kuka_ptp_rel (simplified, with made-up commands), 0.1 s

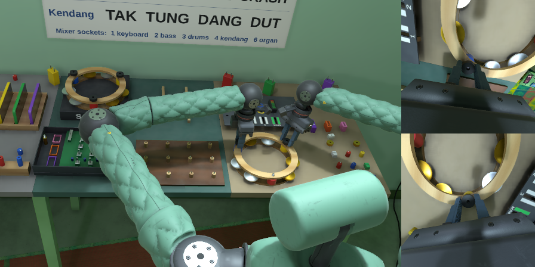R joints 101 31 -101 97 -71 79 108, 776 -32 50, -14 15 -98, 72 70 1, 30. L joints 92 43 -89 109 91 -92 -11, 735 143 48, 0 0 -100, -98 -21 0, 28. Torso joints 510. Base. Camera -487 271 1166, 74 1 -67, 10 -99 10

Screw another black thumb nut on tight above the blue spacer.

R: PTP_REL {A1 -0.10, A2 -0.01, A3 -0.05, A4 0.00, A5 -0.09, A6 -0.09, A7 0.00}
R: GRIP(27.0)
L: PTP_REL {A1 -0.16, A2 0.01, A3 0.00, A4 0.02, A5 -0.15, A6 0.06, A7 -11.10}
L: GRIP(26.0)
SET_torso({t1 1.7})
